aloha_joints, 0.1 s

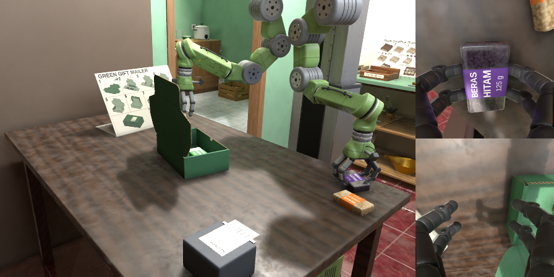R joints 6 -23 59 80 58 -145 -39, 453 -234 139, 9 0 -100, -1 100 0, 76, tips 18 -46 146, 18 46 147, -18 46 147, -18 -46 146. L joints 85 -60 57 93 35 -109 109, 96 386 16, 0 0 -100, 94 -35 0, 51, tips 18 35 141, 18 -33 133, -18 -31 130, -18 36 135. Torso joints 701. Base. Camera 1003 1071 544, -43 -83 -35, -89 45 2
[1.491, -1.040, 0.994, 1.621, 0.618, -1.909, 1.909, 0.41, 0.018, 0.035, 0.141, 0.018, -0.033, 0.133, -0.018, -0.031, 0.130, -0.018, 0.036, 0.135, 0.103, -0.400, 1.028, 1.401, 1.017, -2.528, -0.675, 0.61, 0.018, -0.046, 0.146, 0.018, 0.046, 0.147, -0.018, 0.046, 0.147, -0.018, -0.046, 0.146, 0.701, 0.000, 0.000, 0.000]

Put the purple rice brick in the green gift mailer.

[1.491, -1.042, 0.998, 1.621, 0.620, -1.917, 1.913, 0.29, 0.018, 0.015, 0.136, 0.018, -0.010, 0.124, -0.018, -0.009, 0.122, -0.018, 0.006, 0.121, 0.103, -0.400, 1.029, 1.402, 1.017, -2.528, -0.675, 0.61, 0.018, -0.046, 0.146, 0.018, 0.047, 0.146, -0.018, 0.047, 0.147, -0.018, -0.046, 0.146, 0.701, 0.000, 0.000, 0.000]
